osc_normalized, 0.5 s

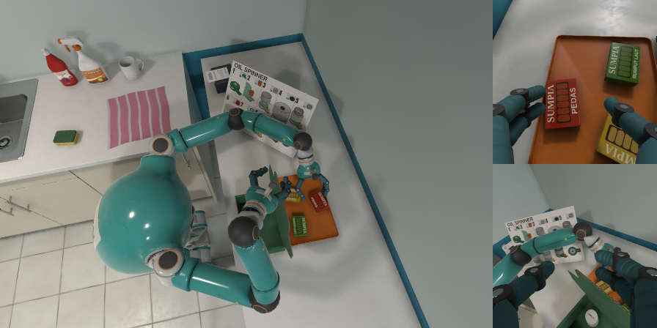R 477 -79 389, 51 73 -46, 73 -65 -22, 48, tips 0 -33 146, 12 32 146, -12 32 147. L 662 -50 76, 12 -63 -77, -99 -6 -10, 70, tips 0 44 145, 12 -43 147, -12 -43 147. Base. Camera 361 -421 1164, 5 46 -89, 98 -19 -4

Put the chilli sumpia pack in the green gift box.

[0.000, 0.000, 0.000, 0.000, 0.000, 0.000, 0.23, 0.000, 0.000, 0.000, 0.000, 0.000, 0.000, 0.000, 0.000, 0.000, 0.149, -0.083, -0.206, -0.001, 0.001, -0.017, -0.11, 0.000, 0.000, 0.000, 0.000, 0.000, 0.000, 0.000, 0.000, 0.000, 0.000, 0.000, 0.000]
